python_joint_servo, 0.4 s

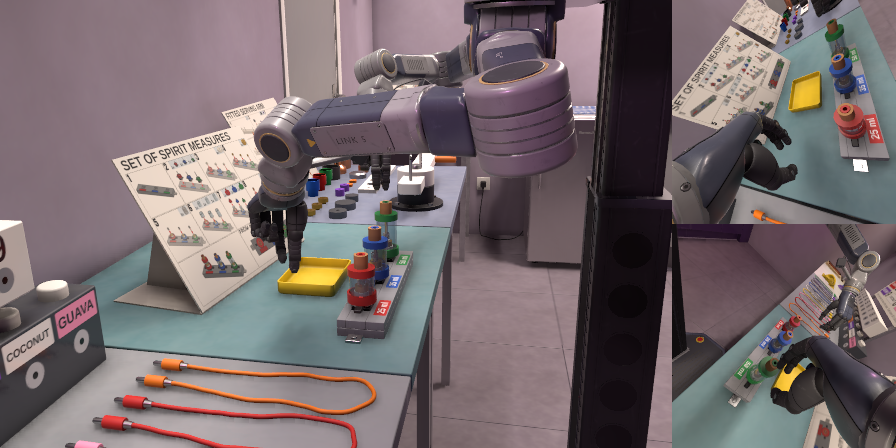R joints 55 77 -93 120 98 -63 -37, 314 -69 178, 0 1 -100, -12 99 1, 30, tips 15 25 124, 23 69 126, 6 70 125, -10 41 66, -21 39 60. L joints 87 78 -101 107 103 -55 -49, 393 271 133, 1 -1 -100, -50 87 -1, 30, tips 15 -24 124, 24 -69 126, 6 -70 125, -10 -40 66, -21 -39 60. Torso joints 658. Base. Camera 98 1115 447, 24 -93 -28, -97 -24 -4
right.servo_j([0.961, 1.338, -1.628, 2.095, 1.711, -1.093, -0.639])
right.gripper.move(0.030)
right.move_thumb(0.015, 0.025, 0.124)
right.move_index(0.023, 0.069, 0.126)
right.move_middle(0.006, 0.070, 0.125)
right.move_ring(-0.010, 0.041, 0.066)
right.move_little(-0.021, 0.039, 0.060)
left.servo_j([1.522, 1.367, -1.763, 1.864, 1.795, -0.962, -0.848])
left.gripper.move(0.030)
left.move_thumb(0.015, -0.024, 0.124)
left.move_index(0.024, -0.069, 0.126)
left.move_middle(0.006, -0.070, 0.125)
left.move_ring(-0.010, -0.040, 0.066)
left.move_little(-0.021, -0.039, 0.060)
torso.move(0.658)
base.move(0.000, 0.000, 0.000)

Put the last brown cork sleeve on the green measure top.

right.servo_j([1.260, 1.339, -1.636, 2.049, 1.752, -1.116, -0.742])
right.move_index(0.024, 0.069, 0.126)
left.servo_j([1.520, 1.368, -1.761, 1.864, 1.796, -0.963, -0.847])
left.gripper.move(0.031)
left.move_index(0.024, -0.070, 0.126)
left.move_ring(-0.010, -0.040, 0.065)
